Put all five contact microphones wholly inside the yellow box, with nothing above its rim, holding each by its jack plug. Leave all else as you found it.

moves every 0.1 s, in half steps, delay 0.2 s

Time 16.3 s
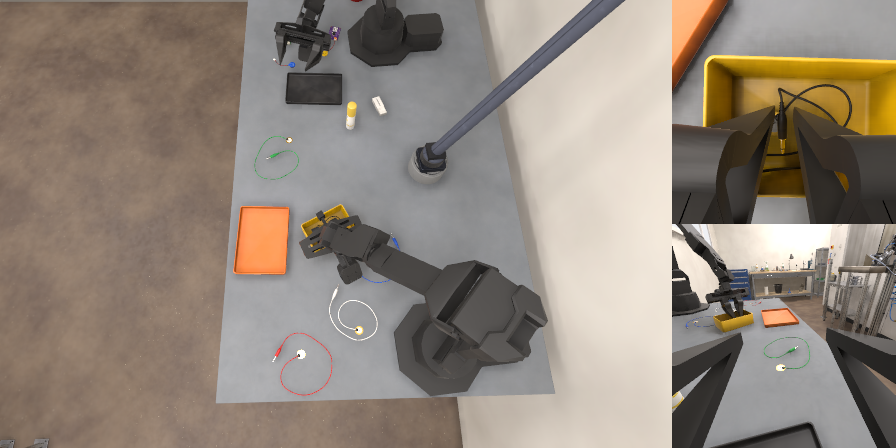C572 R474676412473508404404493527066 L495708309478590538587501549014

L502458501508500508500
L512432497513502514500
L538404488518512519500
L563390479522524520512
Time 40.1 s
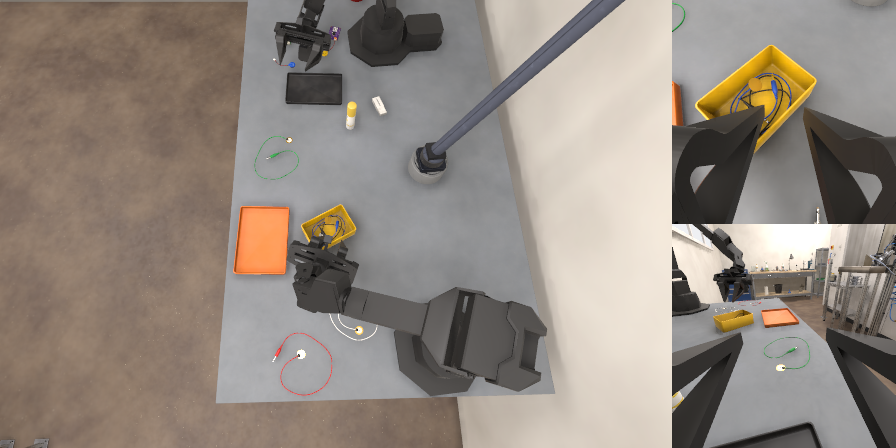C572 R474676412473508404404493527066 L502691297522569569595502468035

L478470371510498507500
L480486363491496511500
L482506367481496514500
L492530397485502511500
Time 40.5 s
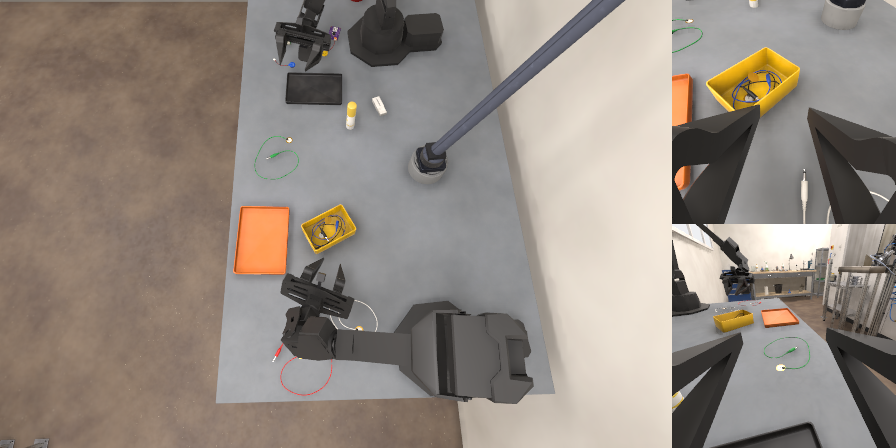C572 R474676412473508404404493527066 L500687282524555580595503469038

L502546434493510506500
L503540467500510500500
L502528486
hold
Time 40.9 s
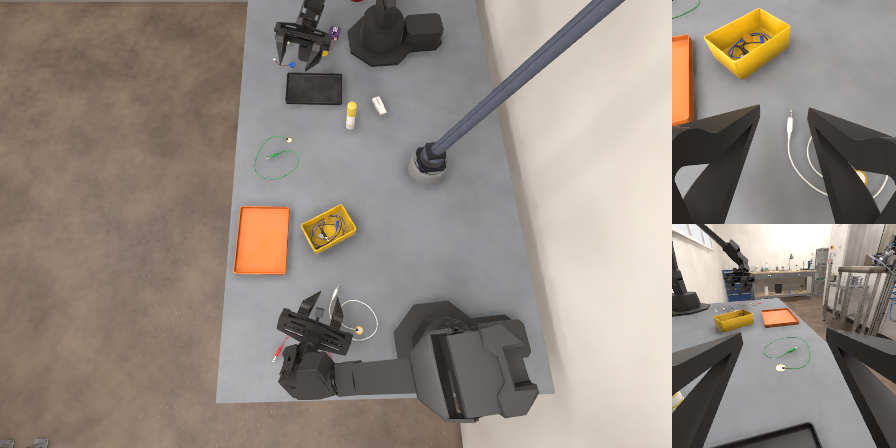C572 R474676412473508404404493527066 L499691265522562575595505468038

hold
L504516517492500508493
L513534536485500511486
L524560551476502510500
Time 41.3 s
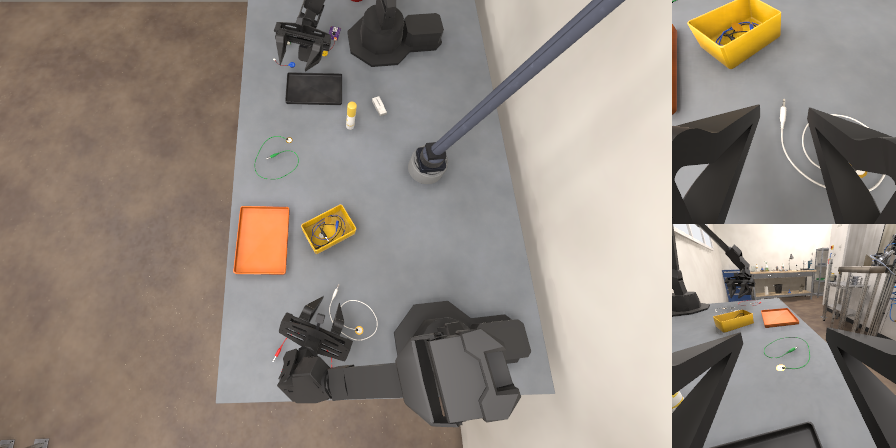C572 R474676412473508404404493527066 L500695263526561575594503466038

L528568553475502507500
L520556539482502506500
L514540523
L508526512
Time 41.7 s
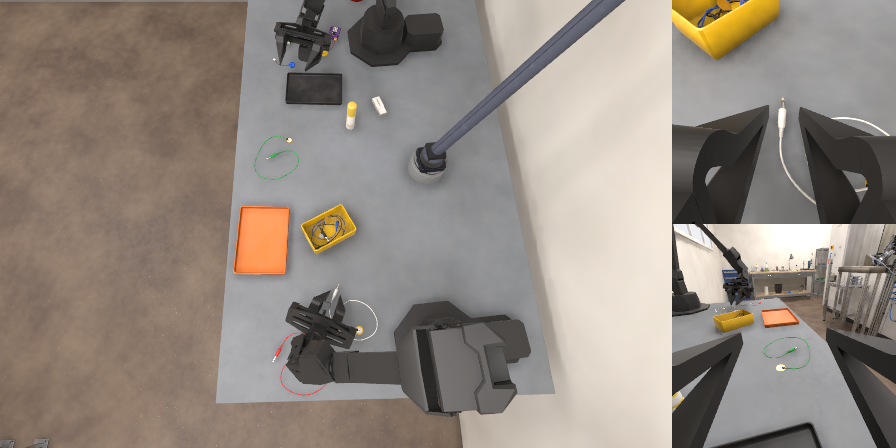C572 R474676412473508404404493527066 L503703269524569568594502465024

L504516506
L501510503
L501508503
hold
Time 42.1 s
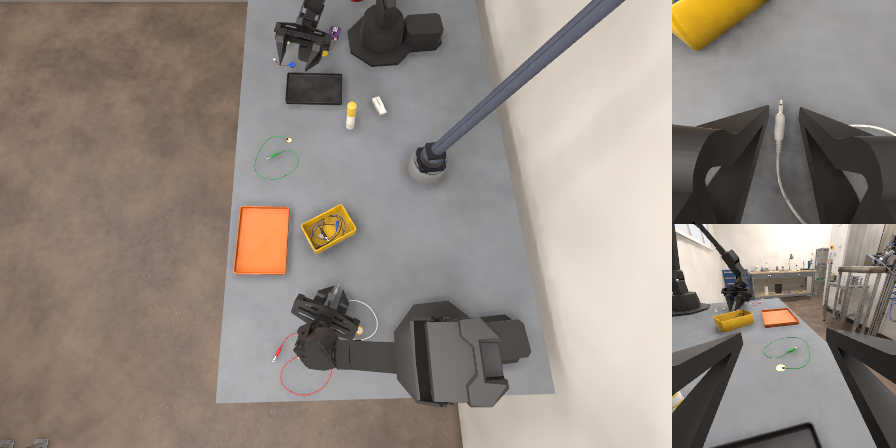C572 R474676412473508404404493527066 L504709271524572565593502464024

hold
hold
L501500503500500500476
hold
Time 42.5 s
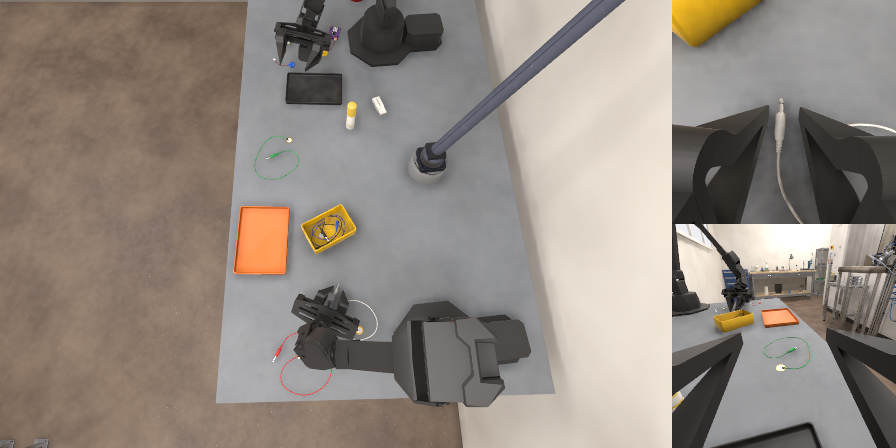C572 R474676412473508404404493527066 L504710271523572565593502464024

hold
hold
hold
hold
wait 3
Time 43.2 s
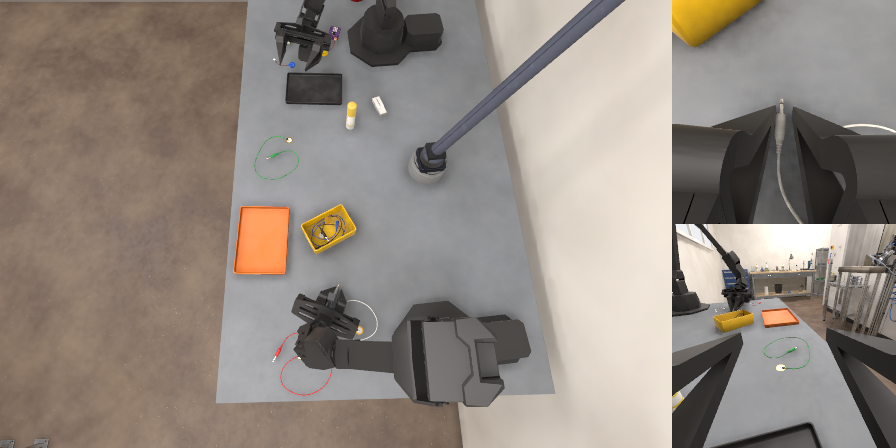C572 R474676412473508404404493527066 L504710271523572565593502464008

hold
L493472501500502504500
L487442499501500509500
L487408499503488508500
L486384498506474507500
L488372497511464505500
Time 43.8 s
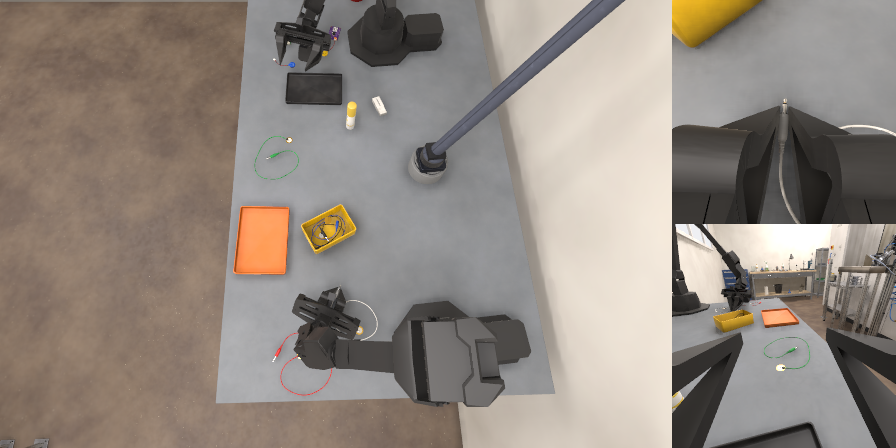C572 R474676412473508404404493527066 L505709271525572565593501464006

L495368496514462504500
L500368494518462503500
L505368493520464504500
L510368491520464504500
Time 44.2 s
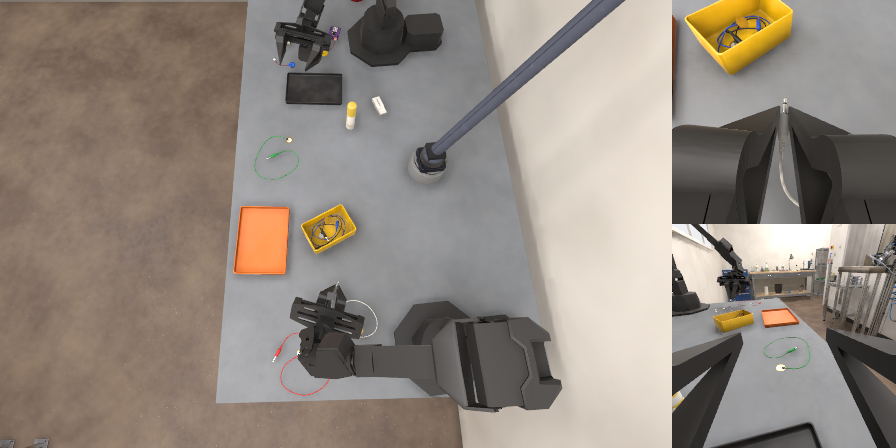C572 R474676412473508404404493527066 L503692271514569571598502479006

L515366489520464504500
L514362487518464508500
L513362484517464511500
L513364484512464512500
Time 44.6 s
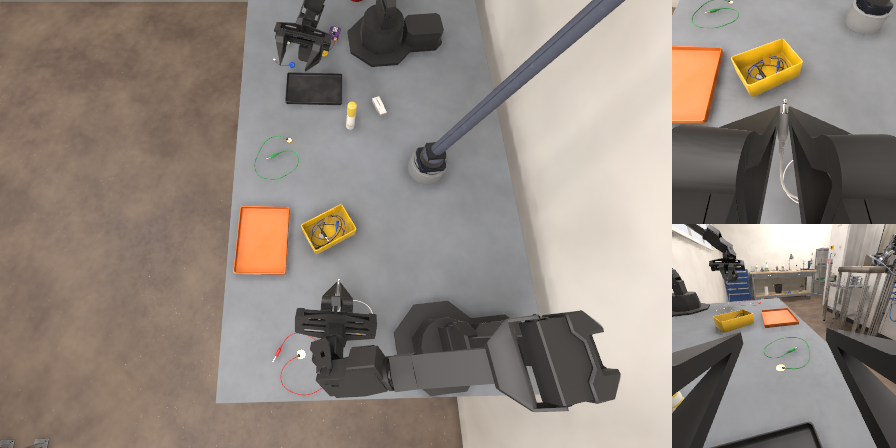C572 R474676412473508404404493527066 L504674270500562579600502498006

L513364486508464512500
L516364487504464510500
L519366486502464510500
L523368488501464507500
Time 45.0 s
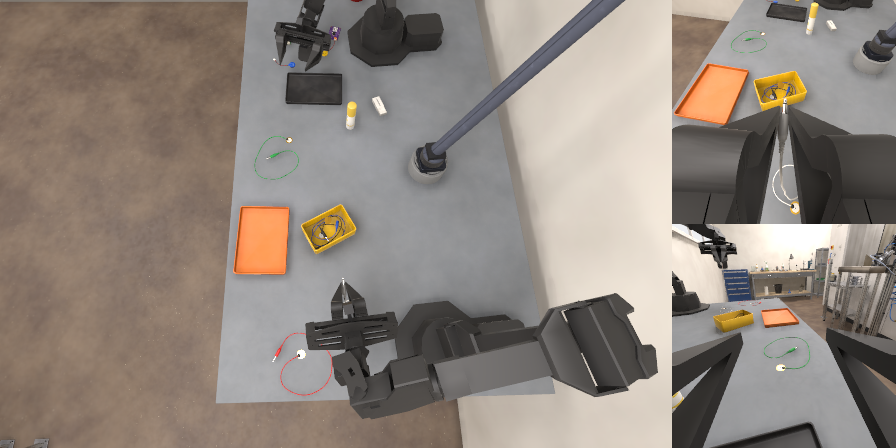C572 R474676412473508404404493527066 L506656267483556581598502518006

L523372488501464507500
L522372490500464506500
L518374493499464508500
L513372495497466507500
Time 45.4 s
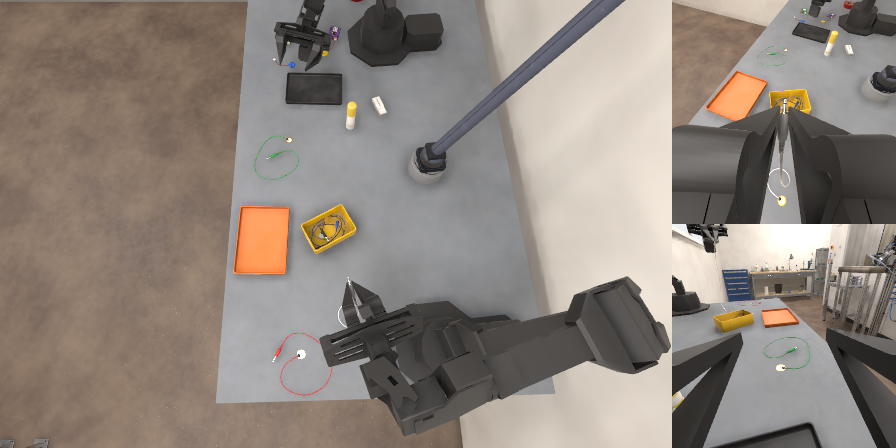C572 R474676412473508404404493527066 L509638265468555577593502538006

L509372495498466506500
L500376494498464504500
L493380495501466503500
L486384513501478503500
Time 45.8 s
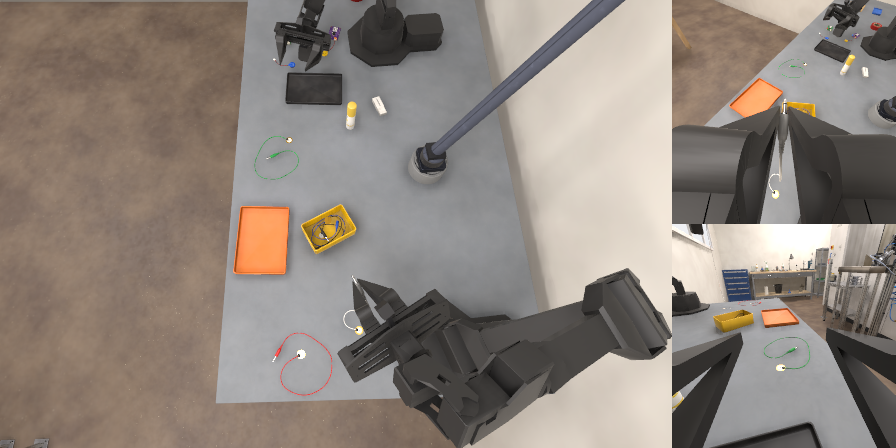C572 R474676412473508404404493527066 L510620263453554570583501555006

L478390536499494502500
L470402555499504502500
L468414565499508502500
L469432569499508502500
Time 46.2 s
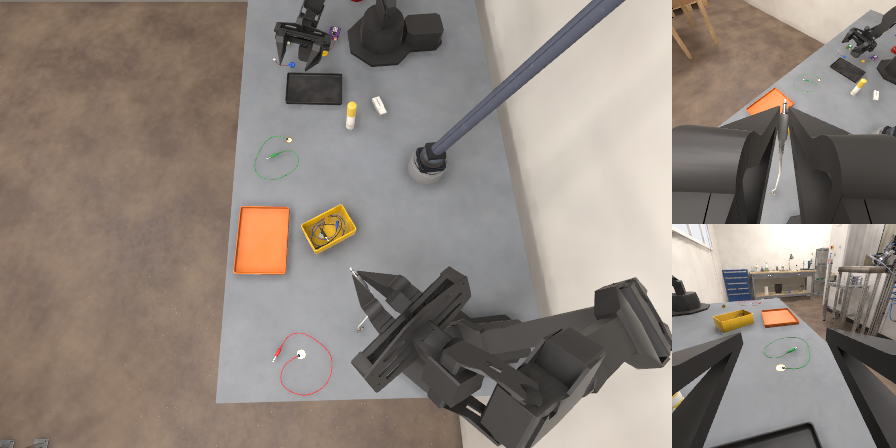C572 R474676412473508404404493527066 L509603264444554562575500567006

L468450571499508502500
L467466579501510503500
L462476590501516503500
L455484607500522504500
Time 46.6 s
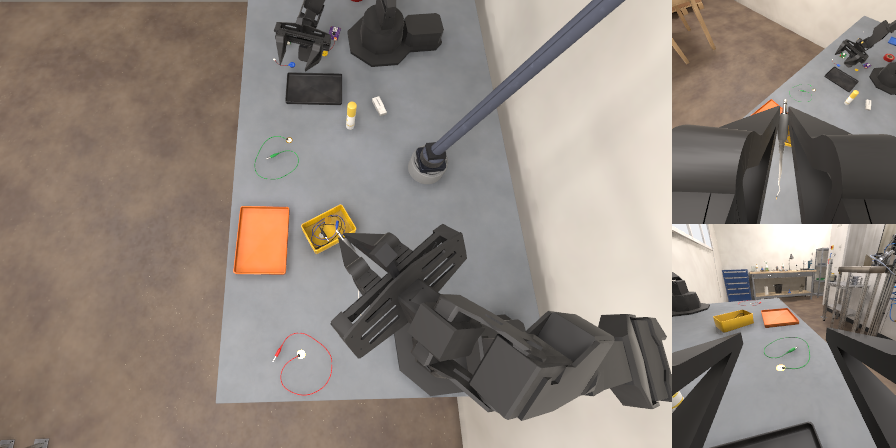C572 R474676412473508404404493527066 L504593274447555564577500564006

L452488619500528504500
L454490613501528503500
L462490599503526503500
L469488584503522503500
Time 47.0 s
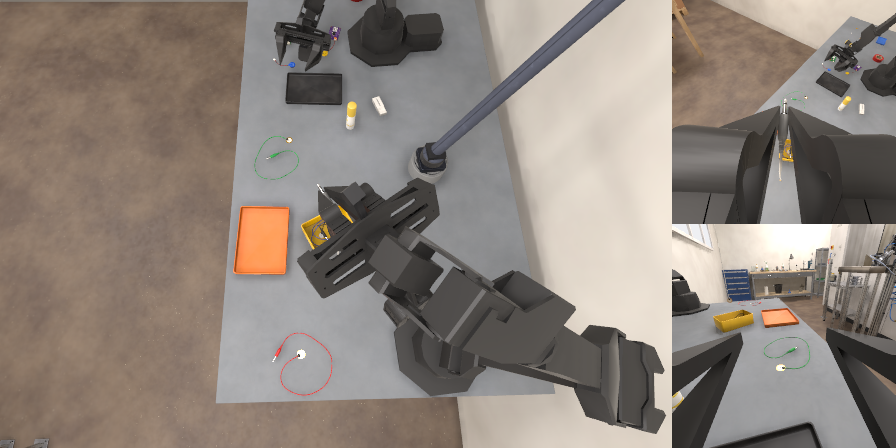C572 R474676412473508404404493527066 L498591288453555569583500556006

L474486576503522503500
L478486573503522503500
L481488570501522503500
L484490563501518503500
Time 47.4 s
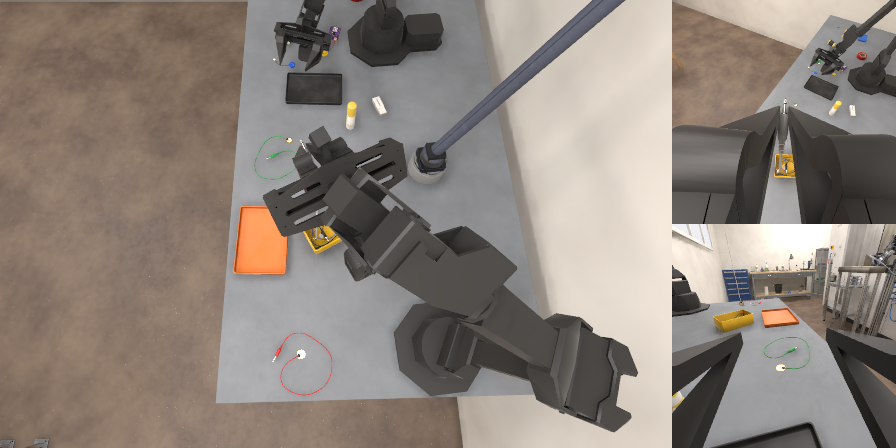C572 R474676412473508404404493527066 L492591302462555574589500545006

L486490553501516503500
L491490537
hold
hold
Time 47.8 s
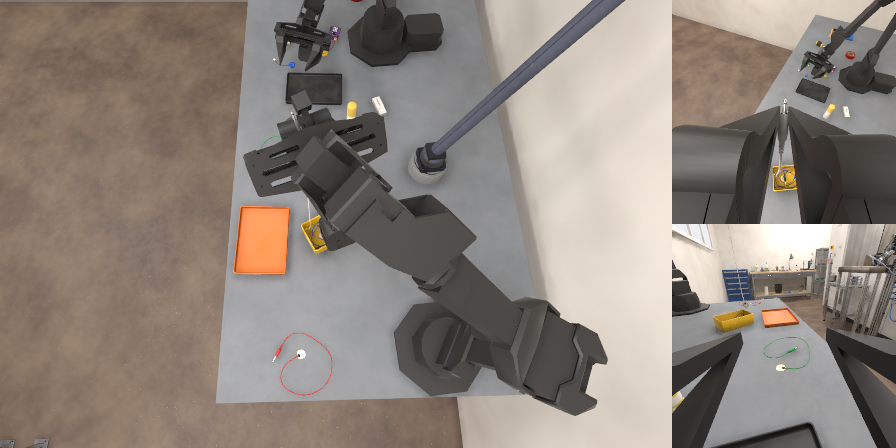C572 R474676412473508404404493527066 L489591312469555577593501537006

hold
hold
hold
hold
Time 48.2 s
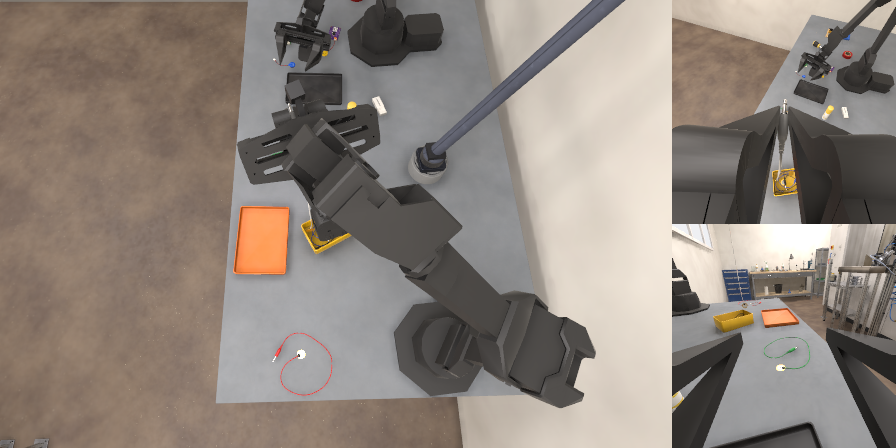C572 R474676412473508404404493527066 L488591314471555578594501535006

hold
hold
hold
hold
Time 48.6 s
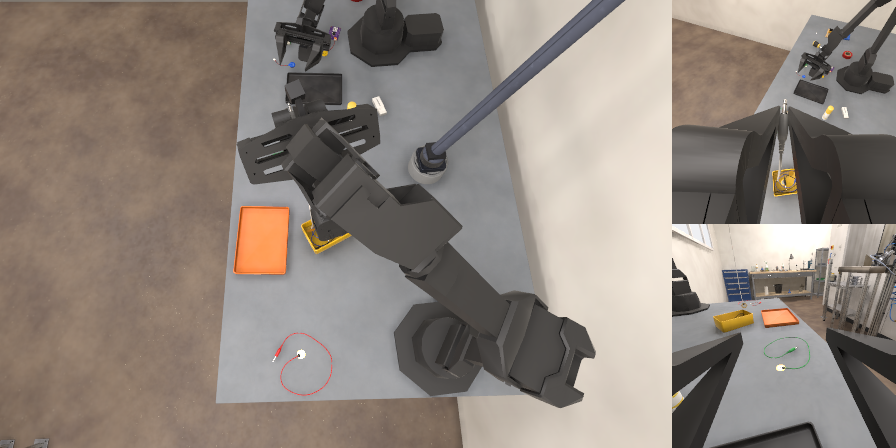C572 R474676412473508404404493527066 L488591314471555578594501535006

hold
hold
hold
hold
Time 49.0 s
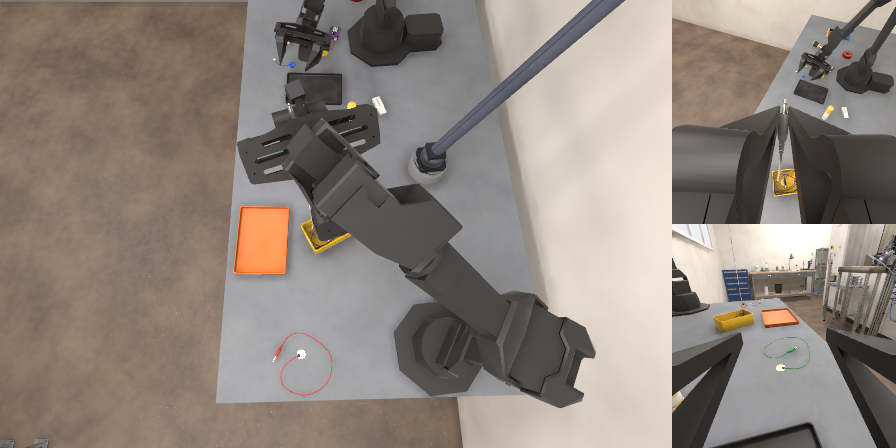C572 R474676412473508404404493527066 L488591314471555578594501535006

hold
hold
hold
hold
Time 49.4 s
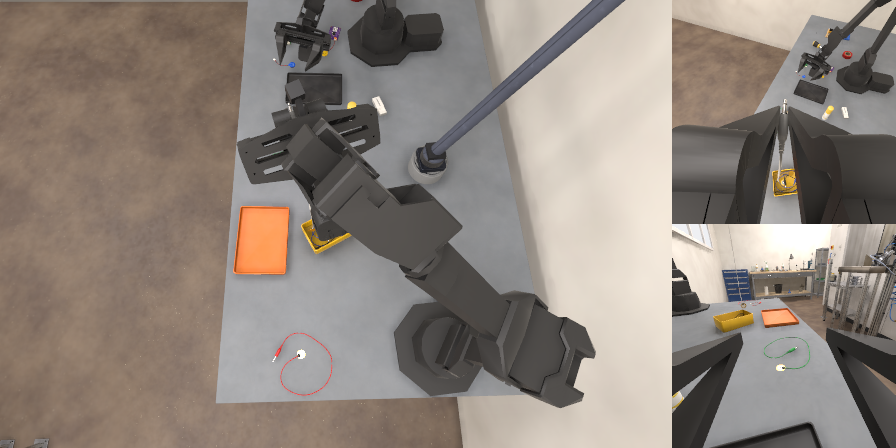C572 R474676412473508404404493527066 L488591314471555578594501535006

L517492505503500503500
L528496510505500504500
L539510514
L554514516
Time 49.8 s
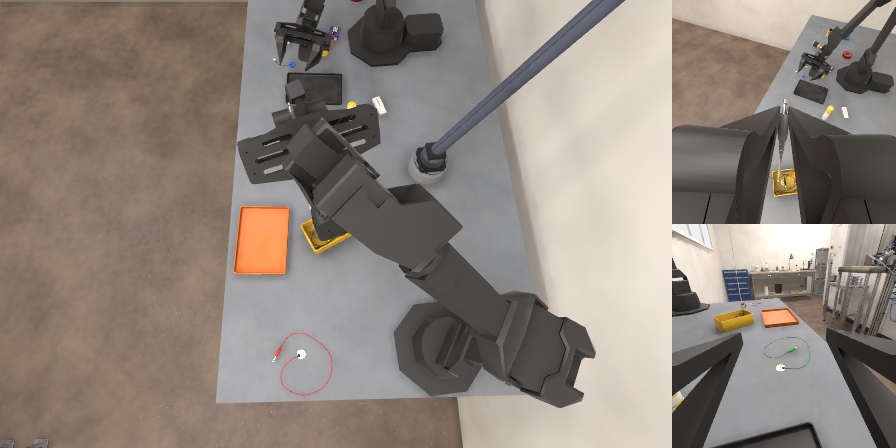C572 R474676412473508404404493527066 L488591314471555578594501534006

L569528521
L580542527
L588546537505498504500
L592544545
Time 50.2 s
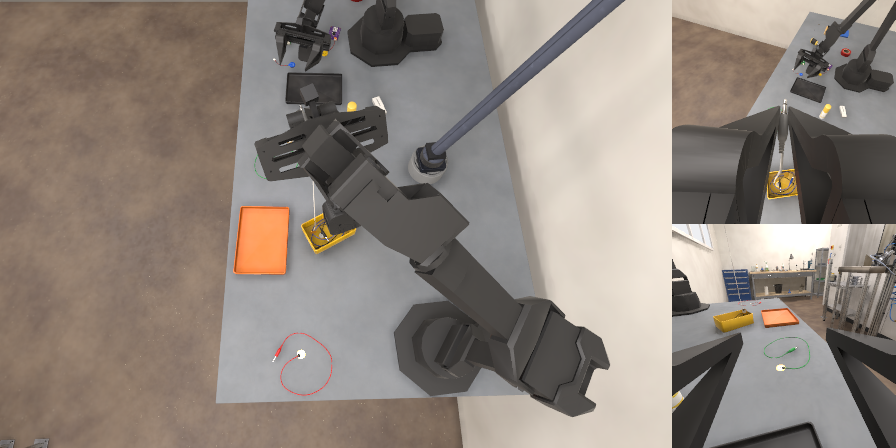C572 R474676412473508404404493527066 L492597318471556578594500535006

L589538546
L581532539
L563532511
L539534484
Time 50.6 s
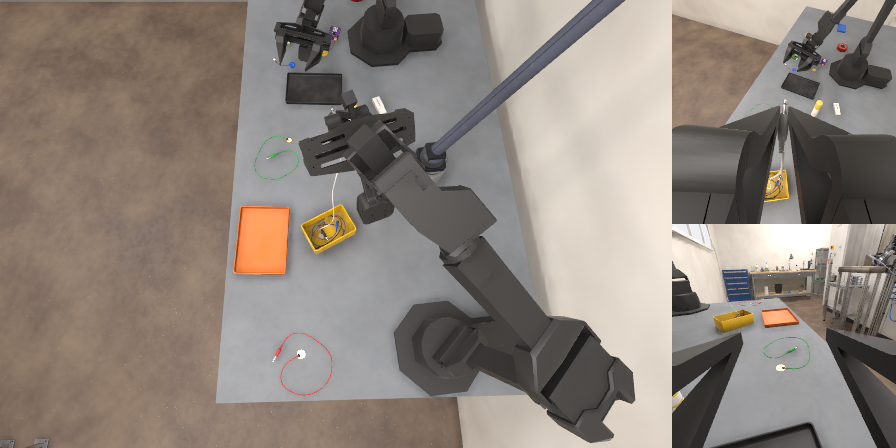C572 R474676412473508404404493527066 L504608326471556577593499536006

L510530461
L482526451
L450526453506500502500
L428530461504500500500
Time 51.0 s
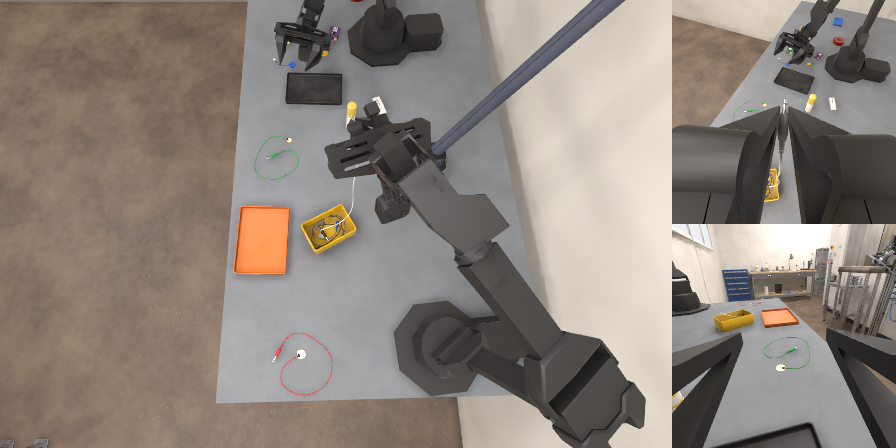C572 R474676412473508404404493527066 L510616327471556578594500535006

L414538462503500499500
L408556461
L410566456500502496500
L414572451502504496500
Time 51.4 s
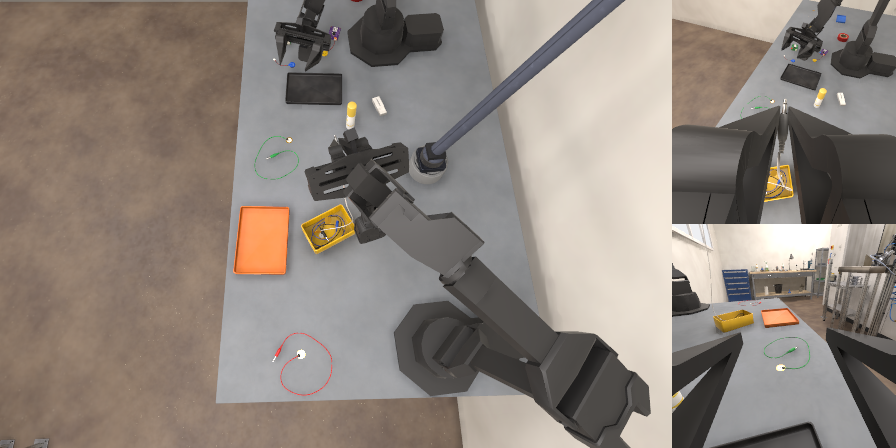C572 R474676412473508404404493527066 L501622321471555578594501534006

L419578451502506496500
L423582452503508499500
L434584457503510499500
L449580466503512499500
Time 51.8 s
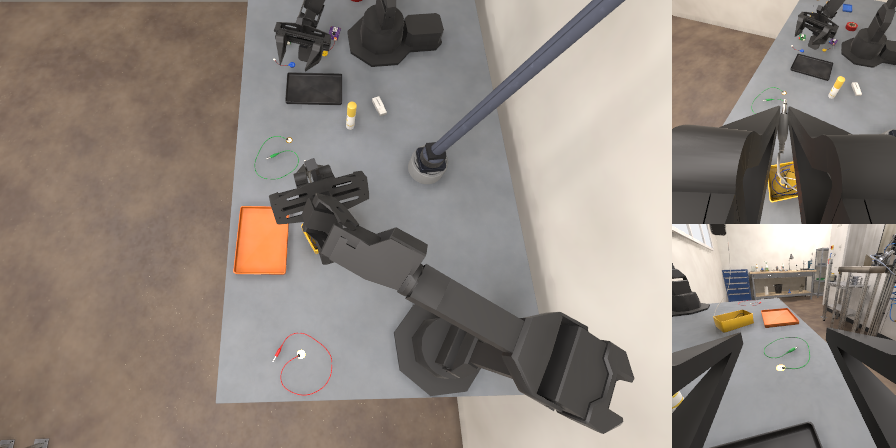C572 R474676412473508404404493527066 L488633314473556579595501531006

L479564483504512500500
L511544500504510502500
L545530523505510504500
L568524540505508504500
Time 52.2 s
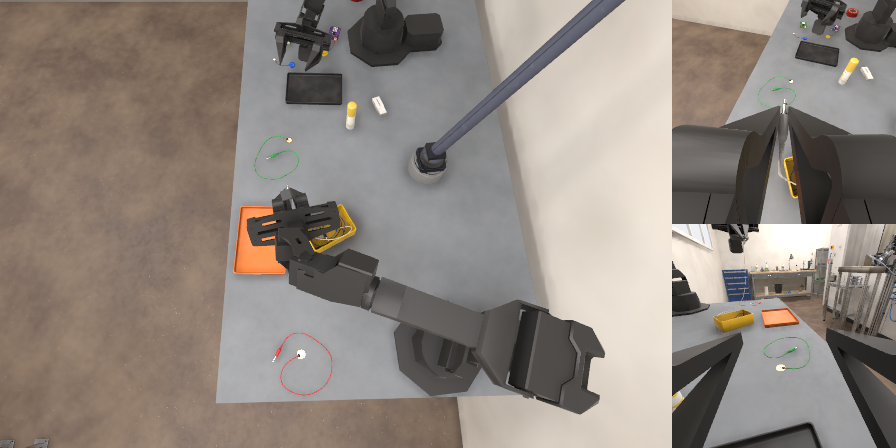C572 R474676412473508404404493527066 L479645309478555580597502525006

L586522554504510506500
L595520562504510506500
L598532567498512504500
L593544567491512501500
